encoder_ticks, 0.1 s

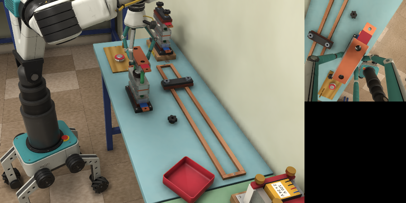R joints 48 120 -30 123 -64 89 36, 300 -419 203, 0 0 -100, -94 34 0, 48, tips 0 -44 199, 18 14 197, -18 14 197. Torso joints 249. Camera -305 -1292 828, 49 62 -61, 80 -60 4
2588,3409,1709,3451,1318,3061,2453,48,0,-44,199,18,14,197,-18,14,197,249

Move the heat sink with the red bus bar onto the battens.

2565,3423,1774,3419,1353,3098,2465,33,0,-14,193,22,-5,195,-21,-6,194,250
